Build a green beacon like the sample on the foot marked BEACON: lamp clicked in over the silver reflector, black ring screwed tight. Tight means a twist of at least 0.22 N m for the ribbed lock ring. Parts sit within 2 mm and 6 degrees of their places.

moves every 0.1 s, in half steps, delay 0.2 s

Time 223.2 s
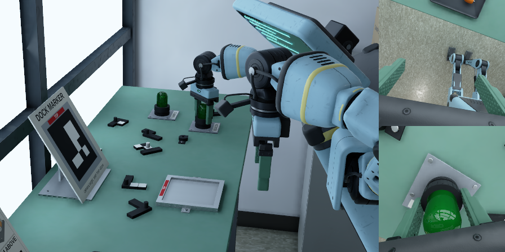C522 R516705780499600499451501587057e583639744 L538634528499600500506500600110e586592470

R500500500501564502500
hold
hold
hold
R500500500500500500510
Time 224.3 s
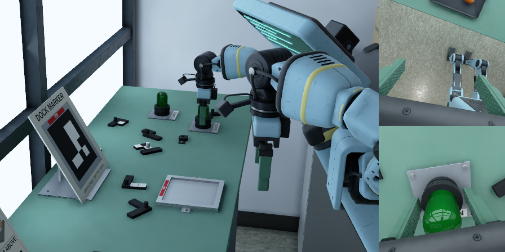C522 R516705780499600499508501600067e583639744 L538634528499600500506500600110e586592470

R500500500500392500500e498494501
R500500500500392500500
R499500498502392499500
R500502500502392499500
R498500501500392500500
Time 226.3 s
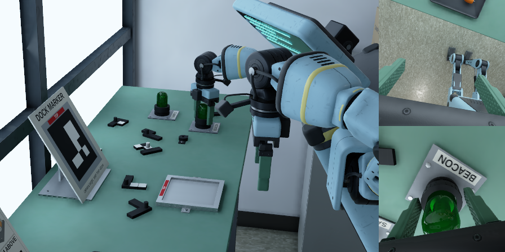C522 R516705780498600499566501425067e584640744 L538634528499600500506500600110e586592470

R503502501500392500500
R501500502500392500500
R500500500502392499500
R497500499500416500500e499494498
R500500500500460500500
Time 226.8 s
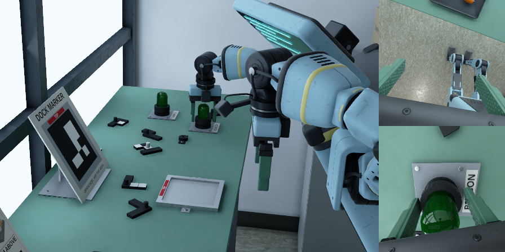C522 R516705780498600499598502518067e584640744 L538634528499600500506500600110e586592470

R500498500500490500500
hold
R500500500500500500460
R500500500500500500460
R500500500500500500460
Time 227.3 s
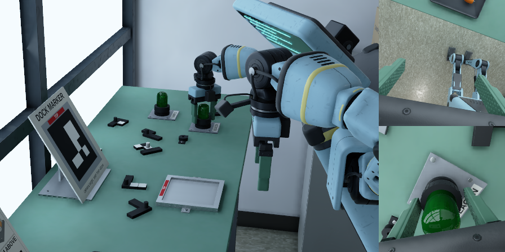C522 R516705780499600499584502554067e584639744 L538634528499600500506500600110e586592470

R500500500500502500490
R500500500500502500490
R500500500500500500490
hold
hold
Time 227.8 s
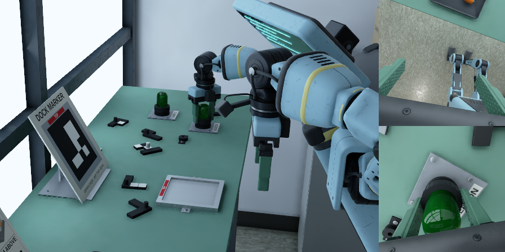C522 R516705780498600499585502553057e584639744 L538634528499600500506500600110e586592470

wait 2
R500500500500542500500
R500500500500586500500
R501500502500600500500
R501500502500600500500
R501500502498602501500
R501500502498602501500
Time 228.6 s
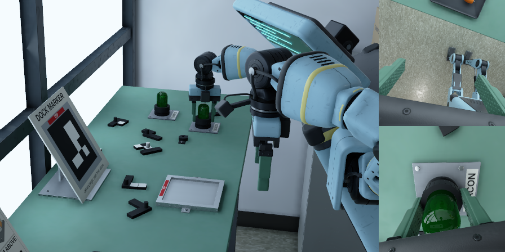C522 R516705780499600500600501496057e584639744 L538634528499600500506500600110e586592470

R500500500498602501500e498496501
R500500500498602501500
R501500502498602501500
R501500502498602501500
R503500501498602501500
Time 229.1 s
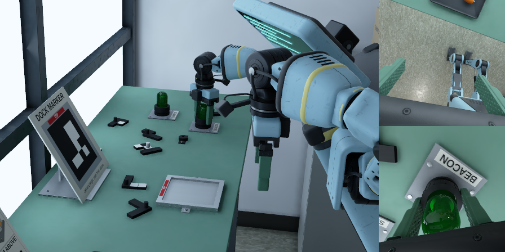C522 R516705780499600500554500416057e584639744 L538634528499600500506500600110e586592470

R503500501498602501500
R502500499498602501500e501492502
R502500499498602501500
R502500499498600501500
R502500499498600501500
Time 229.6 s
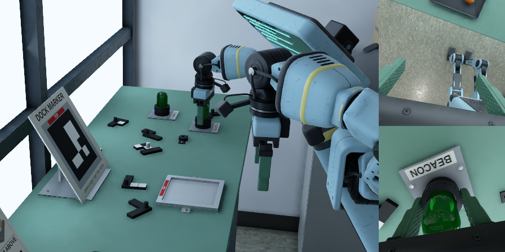C522 R516706780499600500461500408057e583639744 L538634528499600500506500600110e586592470

R502500499499602503500
R502500499499602503500
R502500499499602503500
R502500499499602503500
R500500500499602503500e501496502
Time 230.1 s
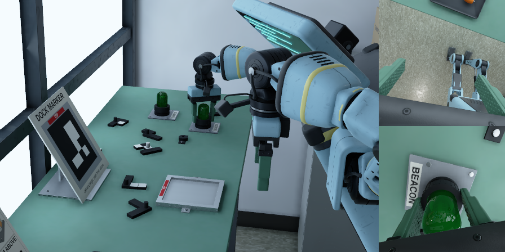C522 R516706780500600500402500480057e583639744 L538634528499600500506500600110e586592470

R500500500499602503500
R500500500499600503500
R500500500499598503500
R500500500499588503500
R500500500500574504500
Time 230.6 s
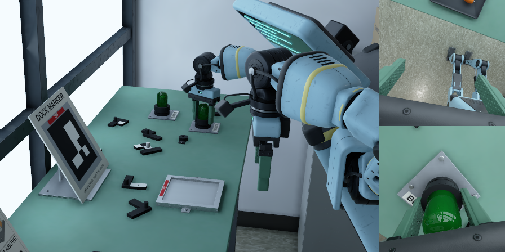C522 R516706780500600499421501562057e583639744 L538634528499600500506500600110e586592470

R500500500502556503500
R500500500501540502500
R500500500501524502500
hold
hold
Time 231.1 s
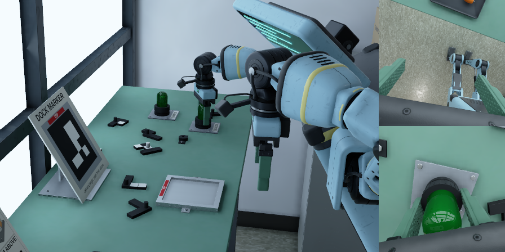C522 R516706780499600499473501596057e583639744 L538634528499600500506500600110e586592470

R500500500503504501521
hold
hold
hold
R498496501500500500500
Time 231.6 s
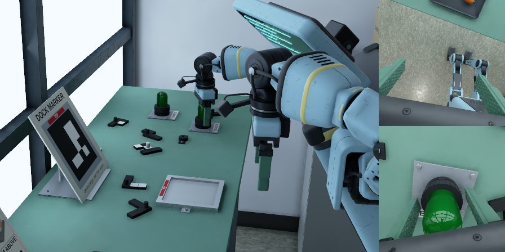C522 R516706780499600499476500597077e584639744 L538634528499600500506500600110e586592470

R500478500
R500456500e504484502
R500430500e507478503
R502414499e504478500
R511410498e510480501
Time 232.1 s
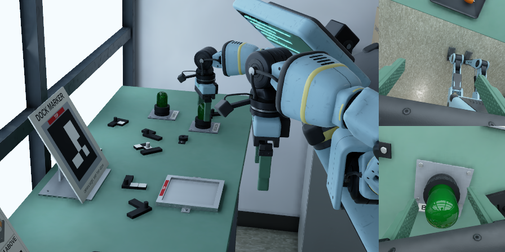C522 R516699780499600499476500597078e584638744 L538634528499600500506500600110e586591470

R522412498
R548432497
R571456495
R571476495
R556488498497500499500
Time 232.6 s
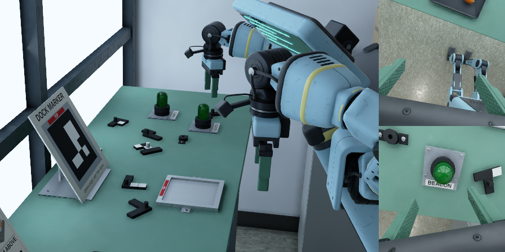C522 R524677779498600500476500597078e591634745 L538634528499600500506500600110e586592470

R528498499
R509502499
hold
R500500500
hold
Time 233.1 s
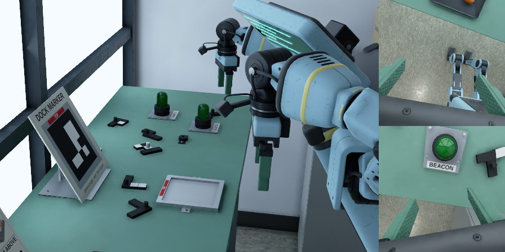C522 R534675778498600499476500597078e602637746 L538634528499600500506500600110e586592470

hold
hold
hold
hold
hold
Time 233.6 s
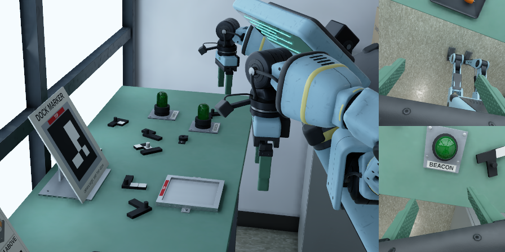C522 R534675778499600499476501597078e602637746 L538634528499600500506500600110e586592470

hold
hold
hold
hold
hold
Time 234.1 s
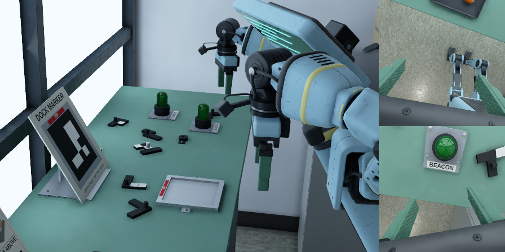C522 R534675778499600499476501597078e602637746 L538634528499600500506500600110e586592470

done
